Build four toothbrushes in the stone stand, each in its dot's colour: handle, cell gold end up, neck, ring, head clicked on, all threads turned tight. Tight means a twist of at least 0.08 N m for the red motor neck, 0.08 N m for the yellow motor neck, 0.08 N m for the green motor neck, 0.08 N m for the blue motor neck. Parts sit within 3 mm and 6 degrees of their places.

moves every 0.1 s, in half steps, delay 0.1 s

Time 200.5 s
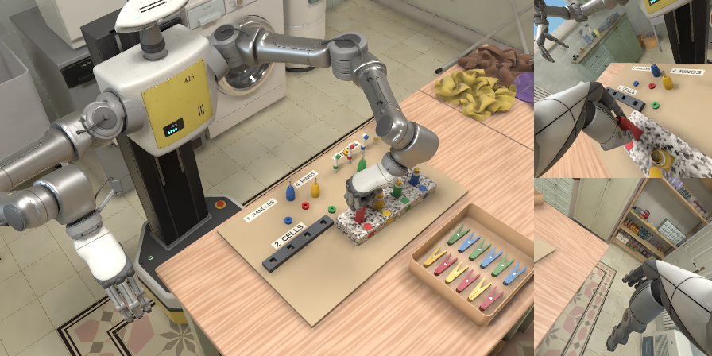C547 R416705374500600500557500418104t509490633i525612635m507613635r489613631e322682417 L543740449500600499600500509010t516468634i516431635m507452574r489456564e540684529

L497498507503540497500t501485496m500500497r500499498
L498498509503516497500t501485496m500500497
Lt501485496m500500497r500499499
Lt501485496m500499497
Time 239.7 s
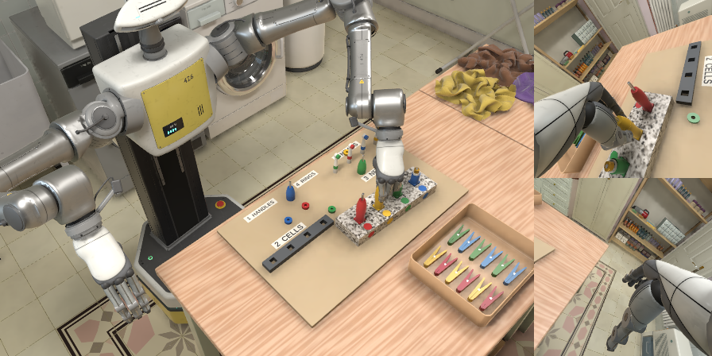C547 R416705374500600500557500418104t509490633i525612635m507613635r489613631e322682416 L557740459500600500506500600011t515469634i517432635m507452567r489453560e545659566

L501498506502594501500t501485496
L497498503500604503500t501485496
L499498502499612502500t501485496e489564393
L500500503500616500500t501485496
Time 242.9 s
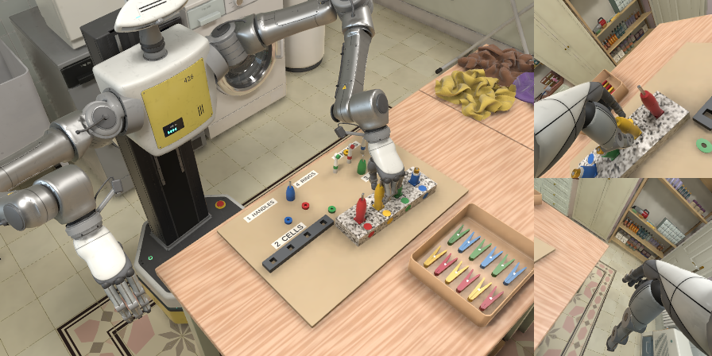C547 R416705375500600500557500418104t509490633i525612635m507613635r489613631e322682416 L557740459499600500450499587020t514475635i517424636m507453580r489457571e547662568

L501498498500396497500m500500501e485494426
L502498501501392498500
L502498501501392498500e468490399
L502498501501392498500
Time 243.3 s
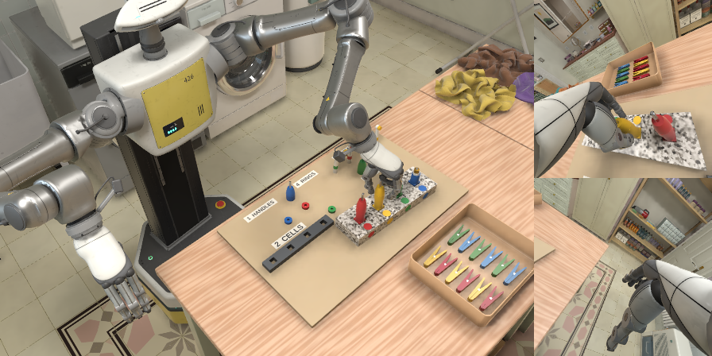C547 R416705374500600500557500418104t509490633i525612635m507613635r489613631e322682416 L558740459499600499405499530020t514475635i517424636m507453580r489457571e544662555

L503498503504392498500e458502393
L501498506504392501500e451500393
L499498504503392500500
L499496504503392500500e453524405
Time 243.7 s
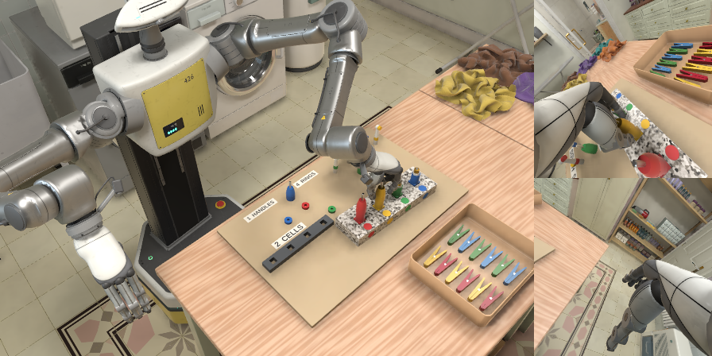C547 R416705374500600500557500418104t509490633i525612635m507613635r489613631e322682416 L558740459499600499411498455020t514475635i517424636m507453580r489457571e537661536

L499500507504392501500e442520404
L498500506504394501500e423510398
L497496503503398500500e426524404
L497494500500406500500
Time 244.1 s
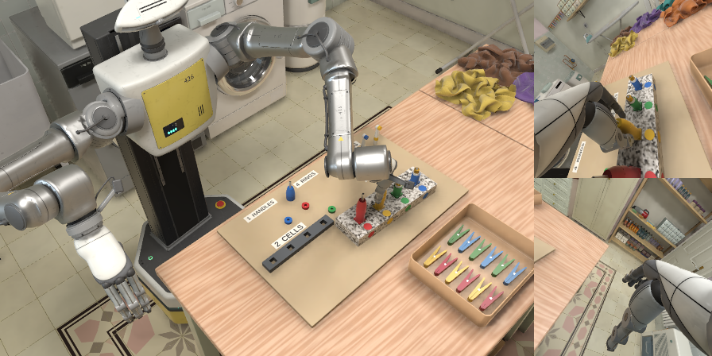C547 R416705375500600500557500418104t509490633i525612635m507613635r489613631e322682416 L558741460500600500467500406020t514475635i517424636m507453580r489457571e525663518

L499498504502416501500e455562435
L499500507502444501500e459546446
hold
L496498502500496500500
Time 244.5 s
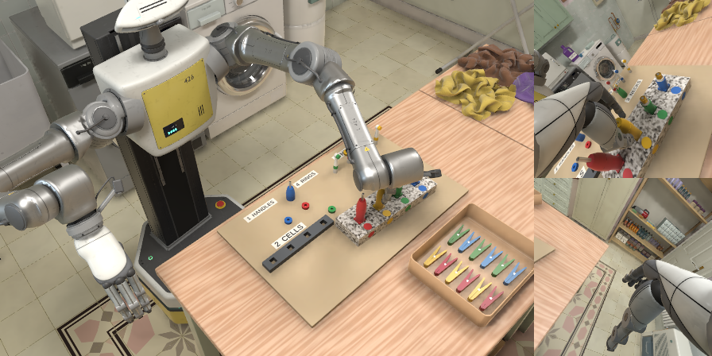C547 R416705374500600500557500418104t509490633i525612635m507613635r489613631e322682416 L558740459500600500517500401020t514475635i517424636m507453580r489457571e516670506

L499498504
hold
hold
hold
L497498503500502500500t501496500i500504500
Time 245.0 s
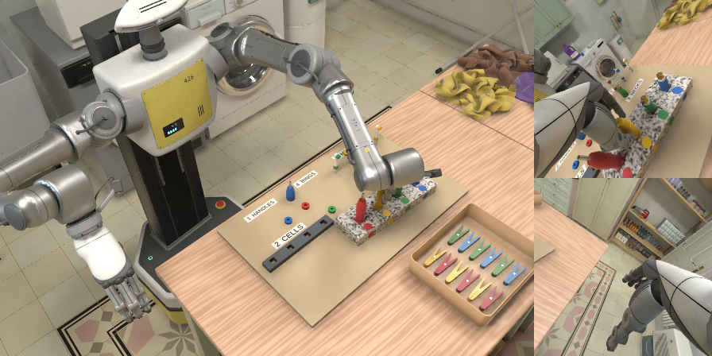C547 R416705375500600500557500418104t509490633i525612635m507613635r489613631e322682416 L558740459500600500517500401020t514475635i517424636m507453580r489457571e516671505

L499498504500504500500t501494500i500506500
L498498506500506500500t501494500i500506500
L498498506498506499500t501495500i500506500
L499498504498508499500t500500499
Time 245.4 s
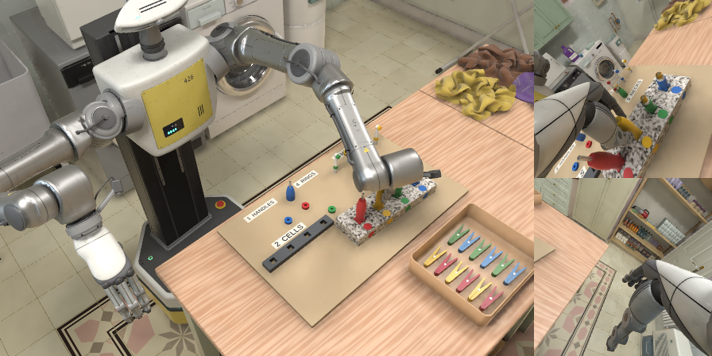C547 R416705374500600500557500418104t509490633i525612635m507613635r489613631e322682416 L558740459500600500515500401013t515470635i517429636m507453580r489457571e516670505

L500498503500518500500t501492498i501509498m500500499r500500499
L500498503500554500500t501484495i502516494m500500496r500500497
L500498503500590500500t502480494i503518493e494430529
L497498503500608500500t501483495i502515495m500500496r500500497
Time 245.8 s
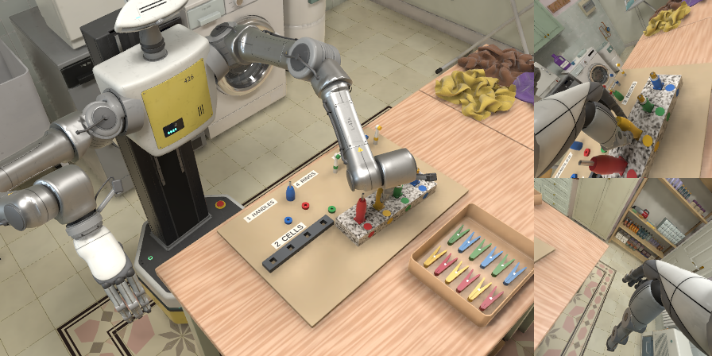C547 R416705374500600500557500418104t509490633i525612635m507613635r489613631e322682416 L558740459500600500496500400011t515470634i517432636m507453579r489457570e516666507

L497498503500612500500t501482495i502516495m500500497r500500497
L499498502497614500500t502480494i503519494m500500497r500500497e535442575
L499498502497614500500t502479494i504520493m500500497r500499497e559466592
L499498502497614500500t501479494i503520493m500500497r500499497
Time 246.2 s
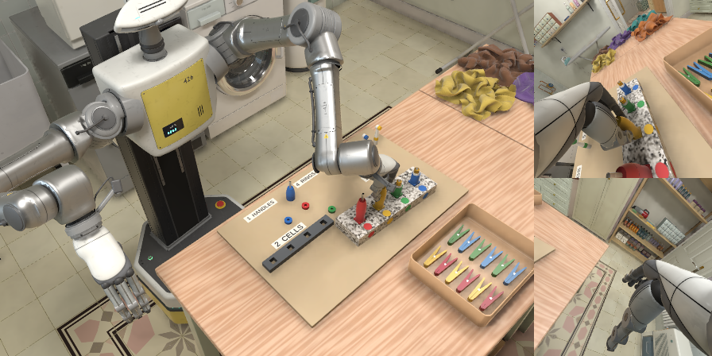C547 R416705374500600500557500418104t509490633i525612635m507613635r489613631e322682416 L558740459500600501426500433010t515469634i516432635m507452575r489457566e518649519

L499498502499614502500t501479494m500500497r500499497e561490599
L496498502499614502500t502480494m500500497r500499497e571514609
L497498503497612500500t501480494m500500497
L499498504497612500500t501480494m500500497r500499498
